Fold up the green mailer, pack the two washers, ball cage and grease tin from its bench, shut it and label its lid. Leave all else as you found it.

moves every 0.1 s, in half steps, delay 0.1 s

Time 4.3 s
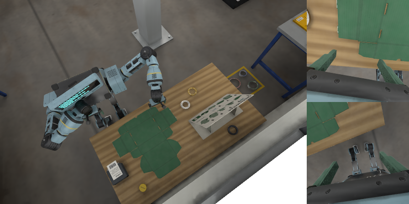C568 R373805344501600500409500459110e319774293 L488834373500600499409499459110e476766448

hold
R500502500 L500502500
Re498496499 Le503494499
Re496490498 L500502500e505488498
Re496488498 Le508484498
Re496488498 Le508482498
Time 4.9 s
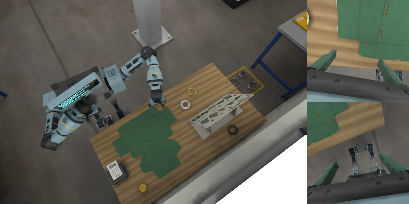C568 R373805344501600500409500459110e319773293 L488834373500600499409499459110e476765448

Re496486498 Le508482498
R500500500e496486498 L500500500e508484498
Re496488498 Le505488498
R500498500 L500498500
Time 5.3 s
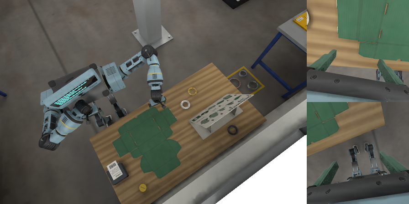C568 R373805344501600500409500459110e318770293 L488834373500600499409499459110e478760447

L500500500
hold
hold
hold
B500501501
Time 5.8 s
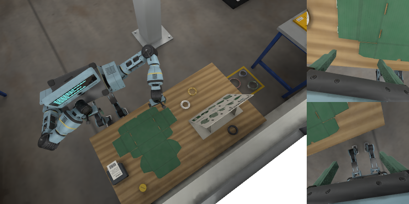C568 R373805344501600500409500459110e318769293 L488834373500600499409499459110e478760447

B499506504
B498513508
R503500504 B496520511
B495525515
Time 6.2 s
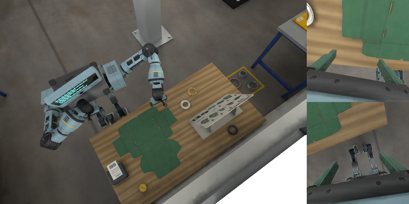C568 R377805346501600500410501457110e322769294 L491834377500600499410500457110e480760450

B494529518
B494532519
B494533519
B494532519
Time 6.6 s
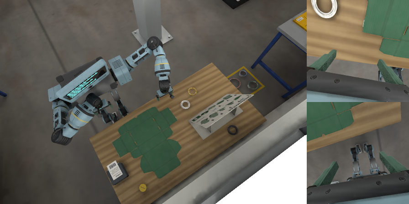C568 R392805357501600500412500453110e338769301 L504834393500600499412499452110e488760465

B494529518
B495525516
B496520513
B497514509
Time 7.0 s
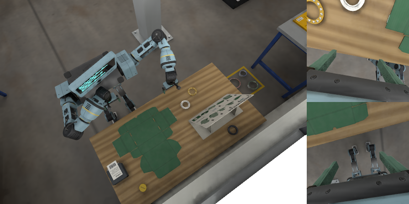C568 R405805367500600500415500448110e355769308 L515834410500600499415499448110e496760481

B499508505
hold
hold
hold
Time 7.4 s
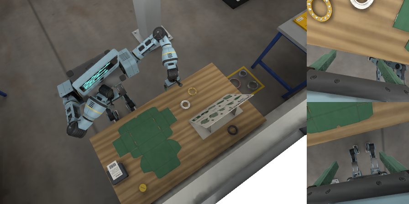C568 R408805369501600500415500447110e361769311 L518834413500600499415499447110e498760486

hold
hold
hold
hold
